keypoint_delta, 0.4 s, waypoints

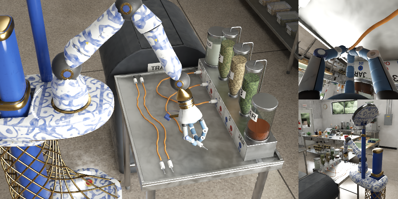R 202 1142 1144, 30 90 -32, 72 0 69, 7, tips 0 -14 145, 6 7 142, -3 10 143. Base. Camera 1205, 1 63 77, 100 -2 0

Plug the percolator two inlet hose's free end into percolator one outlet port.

R494494548521500511520500542t500525485i478484481m521480480 B500500500
